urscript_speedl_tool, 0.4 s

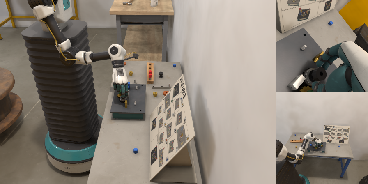R -83 788 1135, -4 100 0, 24 1 -97, 32, tips 15 23 124, 24 70 125, 7 71 125, -10 41 60, -22 40 55. Base. Camera 1696, 0 57 82, 100 0 0

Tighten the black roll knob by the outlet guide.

speedl(in_tool([-0.002, 0.001, 0.001, -0.07, -0.01, -1.98]), a=5)
rq_move(174)
set_thumb([0.000, 0.000, 0.000])
set_index([0.000, 0.000, 0.000])
set_middle([-0.002, -0.002, 0.000])
set_ring([0.000, 0.000, 0.003])
set_little([-0.002, 0.002, 0.001])
set_base([0.000, 0.000, 0.000])
